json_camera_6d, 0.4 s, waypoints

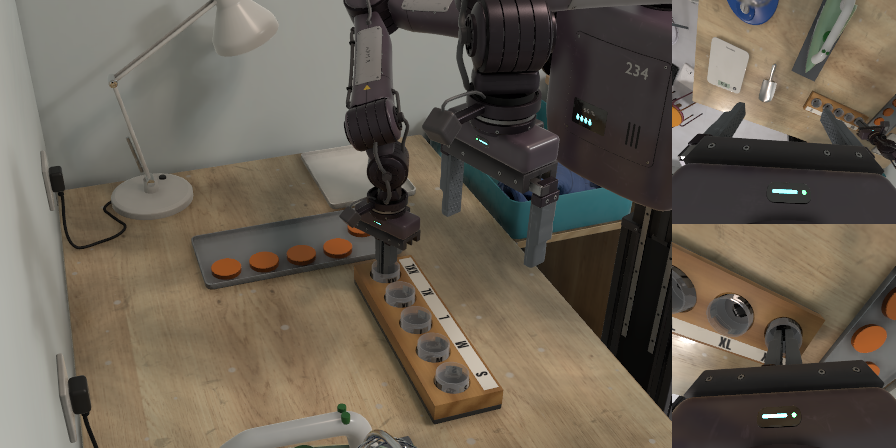R 88 78 1600, 1 84 54, -74 -36 58, 4. L 160 3 935, 1 85 53, -59 -42 69, 110. Base. Camera 1774, -1 -84 -53
{"right": {"position": [0.088, 0.078, 1.600], "rotation": [-0.677, 0.401, -0.618, -0.736, -0.356, 0.576], "gripper": 0.004}, "left": {"position": [0.160, 0.003, 0.935], "rotation": [-0.806, 0.323, -0.496, -0.592, -0.424, 0.685], "gripper": 0.110}, "base": [0.000, 0.000, 0.000]}

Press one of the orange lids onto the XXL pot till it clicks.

{"right": {"position": [0.088, 0.078, 1.599], "rotation": [-0.677, 0.399, -0.619, -0.736, -0.356, 0.575], "gripper": 0.019}, "left": {"position": [0.160, 0.003, 0.935], "rotation": [-0.806, 0.324, -0.496, -0.592, -0.425, 0.685], "gripper": 0.110}, "base": [0.000, 0.000, 0.000]}
